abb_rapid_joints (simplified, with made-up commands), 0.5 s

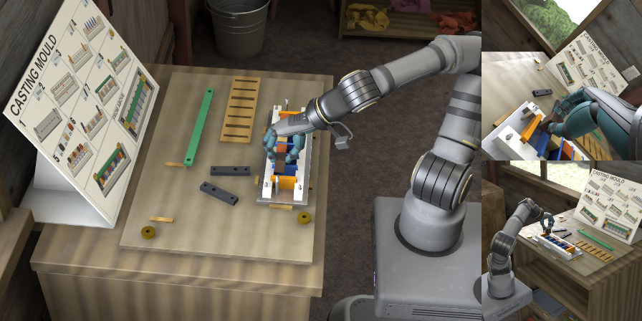R joints 118 46 147 131 -58 55 50, 389 29 96, 18 -1 -98, 98 -3 18, 15, tips 14 24 105, 21 52 105, 6 53 105. Torso joints 359. Base. Camera 360 1114 1112, 7 -72 -69, -100 -9 -1
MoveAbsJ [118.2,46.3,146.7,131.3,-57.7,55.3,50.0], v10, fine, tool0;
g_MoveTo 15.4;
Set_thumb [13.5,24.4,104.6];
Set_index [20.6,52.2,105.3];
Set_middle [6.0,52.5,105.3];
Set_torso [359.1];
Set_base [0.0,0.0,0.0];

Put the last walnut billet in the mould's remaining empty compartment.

MoveAbsJ [115.0,46.4,143.6,131.7,-59.0,56.2,51.6], v30, fine, tool0;
g_MoveTo 0.6;
Set_thumb [15.7,41.3,99.5];
Set_index [18.9,44.1,103.3];
Set_middle [5.3,45.1,102.4];
Set_base [0.0,-0.1,0.0];
